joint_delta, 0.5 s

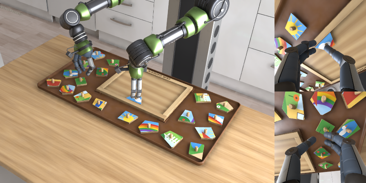R joints 18 -2 81 39 -89 74, 430 -260 72, 0 0 -100, -11 -99 0, 20, tips 0 -19 146, 12 18 147, -12 18 147. L joints -24 11 66 33 -95 59, 430 2 71, 4 1 -100, -79 -61 -4, 20, tips 0 19 146, 12 -18 146, -12 -18 147. Torso joints 779. Base. Camera 1420 594 963, -68 -40 -61, -53 85 4

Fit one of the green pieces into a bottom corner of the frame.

R517525453497507472500t500500500i500500500m500500500 L585564386592740747500t500500500i500500500m500501501
